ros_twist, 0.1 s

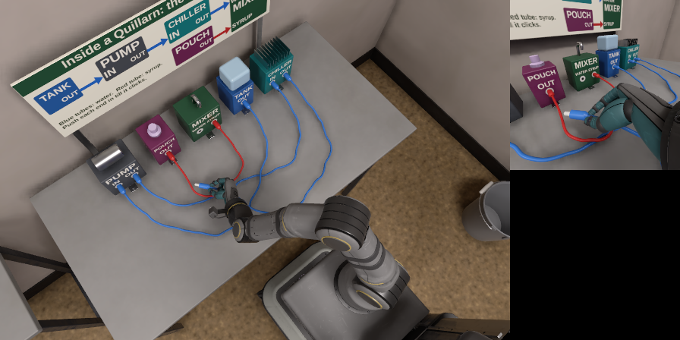R 534 158 77, 64 41 -65, 54 -84 -1, 0, tips 12 32 104, 13 48 106, 5 37 56. Base. Camera 199 285 1139, 27 -23 -94, -62 -79 2

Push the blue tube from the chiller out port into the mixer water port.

twist: {linear: {x: 0.109, y: -0.138, z: -0.009}, angular: {x: -0.01, y: 0.01, z: -0.63}}
gripper: {position: 0.000}
thumb: {thumb_x: 0.000, thumb_y: 0.000, thumb_z: 0.000}
index: {index_x: 0.000, index_y: 0.000, index_z: 0.000}
middle: {middle_x: 0.000, middle_y: 0.000, middle_z: 0.000}
cmd_vel: {linear: {x: 0.000, y: 0.000}, angular: {z: 0.00}}
